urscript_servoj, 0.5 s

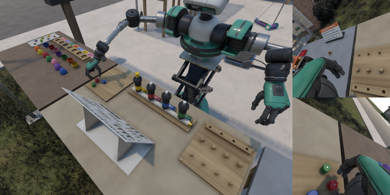R joints 111 63 -113 77 -112 51 -127, 646 -458 49, 0 -1 -100, 90 -45 0, 40, tips 15 19 124, 23 74 126, 7 74 125, -10 40 66, -21 39 59. L joints 95 95 -63 119 69 -88 57, 458 455 219, 0 0 -100, -81 -58 0, 51, tips 15 -14 124, 24 -79 125, 7 -79 126, -10 -40 66, -21 -39 59. Torso joints 180. Base. Camera 991 375 699, -48 -48 -73, -67 74 -3
servoj([1.9403, 1.0917, -1.9657, 1.3489, -1.9617, 0.8917, -2.2160]) # right
rq_move(149) # right
set_thumb([0.015, 0.019, 0.124]) # right
set_index([0.023, 0.074, 0.126]) # right
set_middle([0.007, 0.074, 0.125]) # right
set_ring([-0.010, 0.040, 0.066]) # right
set_little([-0.021, 0.039, 0.059]) # right
servoj([1.6608, 1.6608, -1.1062, 2.0748, 1.2016, -1.5272, 0.9942]) # left
rq_move(121) # left
set_thumb([0.015, -0.014, 0.124]) # left
set_index([0.024, -0.079, 0.125]) # left
set_middle([0.007, -0.079, 0.126]) # left
set_ring([-0.010, -0.040, 0.066]) # left
set_little([-0.021, -0.039, 0.059]) # left
set_torso([0.180])
set_base([0.000, 0.000, 0.0000])

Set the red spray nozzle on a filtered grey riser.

servoj([1.8899, 1.0778, -1.9753, 1.3360, -1.9920, 0.8433, -2.1757]) # right
rq_move(197) # right
set_thumb([0.015, 0.026, 0.124]) # right
set_index([0.023, 0.061, 0.126]) # right
set_middle([0.007, 0.064, 0.125]) # right
set_ring([-0.010, 0.040, 0.065]) # right
set_little([-0.022, 0.040, 0.059]) # right
servoj([1.6609, 1.6616, -1.1061, 2.0751, 1.2020, -1.5269, 0.9940]) # left
rq_move(120) # left
set_thumb([0.015, -0.013, 0.125]) # left
set_index([0.024, -0.080, 0.126]) # left
set_middle([0.007, -0.080, 0.126]) # left
